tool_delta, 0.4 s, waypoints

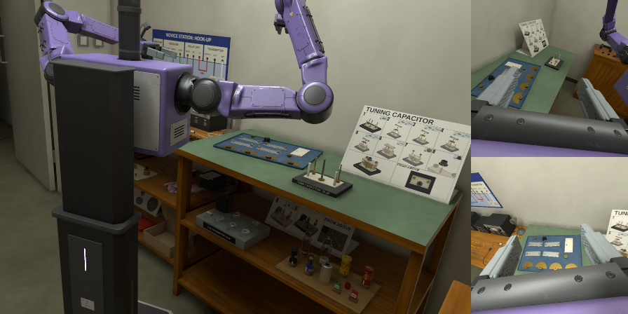R 205 -21 1334, 26 39 89, 96 4 -29, 94. L -275 117 1577, 92 19 -33, -34 0 -94, 94. Base. Camera 511, 3 32 95, 100 -9 0

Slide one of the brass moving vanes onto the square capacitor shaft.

R500498501500500500500 L500500498500500500500 B580504554
